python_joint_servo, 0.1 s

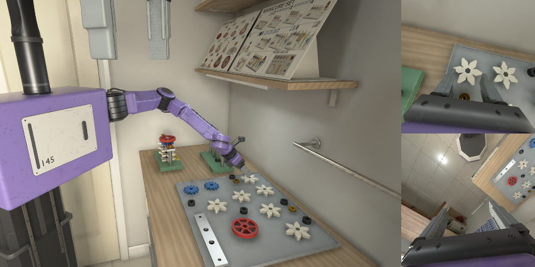R joints 157 -1 16 49 48 -139 67, 509 -166 581, 0 0 -100, 0 100 0, 94. L joints 98 88 53 97 26 52 68, 499 604 63, 47 43 -77, 68 -74 0, 58. Torso joints 834. Base. Camera 702 -416 572, -37 88 -30, 92 39 1
right.servo_j([2.745, -0.018, 0.273, 0.858, 0.839, -2.432, 1.162])
right.gripper.move(0.094)
left.servo_j([1.702, 1.529, 0.932, 1.686, 0.462, 0.902, 1.194])
left.gripper.move(0.058)
torso.move(0.834)
base.move(0.000, 0.000, 0.000)

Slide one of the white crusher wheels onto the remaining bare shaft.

right.servo_j([2.743, -0.018, 0.273, 0.855, 0.841, -2.434, 1.164])
left.servo_j([1.659, 1.479, 0.900, 1.646, 0.436, 0.846, 1.296])
